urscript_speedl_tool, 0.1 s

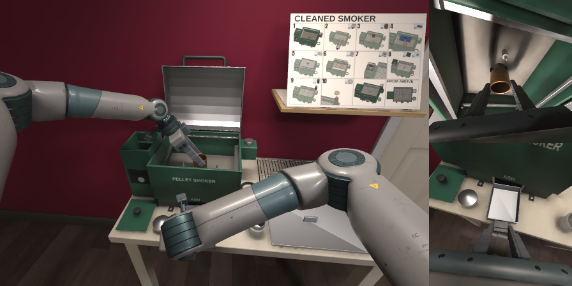R -66 579 347, -2 88 47, 100 0 5, 39. L -59 465 624, 51 85 14, -27 0 96, 55. Base. Head 15 32. Camera 612, 0 53 85, 100 0 0

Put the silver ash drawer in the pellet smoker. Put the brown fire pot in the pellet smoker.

speedl(in_tool([0.010, 0.020, 0.012, 0.00, 0.00, 0.00]), a=5) # right
rq_move(196) # right
speedl(in_tool([0.000, 0.000, 0.000, 0.00, 0.00, 0.00]), a=5) # left
rq_move(164) # left
set_base([0.000, 0.000, 0.00])
set_head([0.00, 0.00])
